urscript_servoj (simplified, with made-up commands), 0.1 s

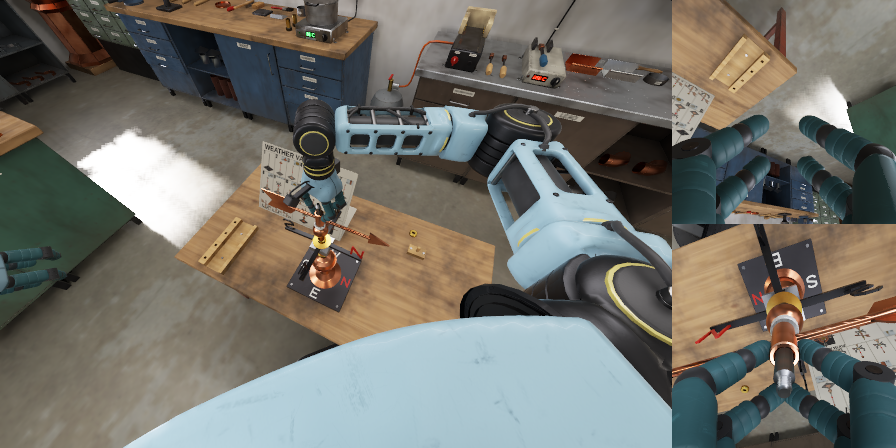R joints 82 37 -85 109 83 -93 43, 433 -105 410, 1 -3 -100, 88 48 0, 15, tips 18 -15 130, 19 16 131, -19 6 127, -19 -5 127. L joints 103 105 -99 126 78 -67 -66, 434 423 469, 50 0 -87, -1 100 0, 21, tips 19 19 131, 19 -19 131, -19 -19 131, -19 19 131. Torso joints 864. Base. Camera 119 -22 850, 51 -18 -84, -34 -94 0
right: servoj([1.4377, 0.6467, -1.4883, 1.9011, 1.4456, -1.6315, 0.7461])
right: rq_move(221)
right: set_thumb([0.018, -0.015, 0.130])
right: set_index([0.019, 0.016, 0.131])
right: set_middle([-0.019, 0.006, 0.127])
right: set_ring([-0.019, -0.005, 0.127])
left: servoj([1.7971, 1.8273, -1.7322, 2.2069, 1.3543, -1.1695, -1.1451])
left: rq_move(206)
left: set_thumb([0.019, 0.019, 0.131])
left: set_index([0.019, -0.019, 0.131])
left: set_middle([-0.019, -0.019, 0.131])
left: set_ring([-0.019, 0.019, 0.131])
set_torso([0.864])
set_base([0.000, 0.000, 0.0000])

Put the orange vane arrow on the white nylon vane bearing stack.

right: servoj([1.4376, 0.6480, -1.4872, 1.9013, 1.4471, -1.6312, 0.7449])
right: rq_move(209)
right: set_thumb([0.018, -0.019, 0.130])
right: set_index([0.019, 0.020, 0.131])
right: set_middle([-0.019, 0.010, 0.127])
right: set_ring([-0.019, -0.009, 0.127])
left: set_middle([-0.019, -0.020, 0.131])
set_base([0.000, 0.000, -0.0001])
